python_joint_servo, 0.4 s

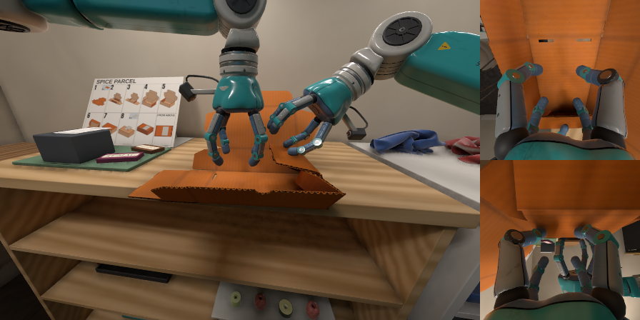R joints 58 36 -32 97 -89 77 101, 490 -49 100, -1 74 -67, -71 47 53, 58, tips 0 -36 123, 37 0 123, 0 36 123, -37 0 123. L joints 96 31 -75 91 -86 88 123, 454 35 74, 2 0 -100, 72 70 1, 65, tips 0 40 123, 42 0 123, 0 -38 123, -40 0 123. Torso joints 331. Base. Camera 171 8 162, 94 8 -33, 9 -100 0
right.servo_j([1.006, 0.626, -0.562, 1.686, -1.553, 1.340, 1.769])
right.gripper.move(0.058)
right.move_thumb(0.000, -0.036, 0.123)
right.move_index(0.037, 0.000, 0.123)
right.move_middle(0.000, 0.036, 0.123)
right.move_ring(-0.037, 0.000, 0.123)
left.servo_j([1.671, 0.548, -1.315, 1.594, -1.497, 1.539, 2.153])
left.gripper.move(0.065)
left.move_thumb(0.000, 0.040, 0.123)
left.move_index(0.042, 0.000, 0.123)
left.move_middle(0.000, -0.038, 0.123)
left.move_ring(-0.040, 0.000, 0.123)
torso.move(0.331)
base.move(0.000, 0.000, 0.000)

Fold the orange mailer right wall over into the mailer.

right.servo_j([1.001, 0.627, -0.563, 1.685, -1.558, 1.338, 1.767])
right.gripper.move(0.065)
right.move_thumb(0.000, -0.043, 0.125)
right.move_index(0.038, 0.000, 0.124)
left.servo_j([1.730, 0.625, -1.322, 1.935, -1.639, 1.531, 2.018])
left.gripper.move(0.077)
left.move_thumb(0.000, 0.046, 0.123)
left.move_index(0.046, 0.000, 0.123)
left.move_middle(0.000, -0.045, 0.123)
left.move_ring(-0.046, 0.000, 0.123)
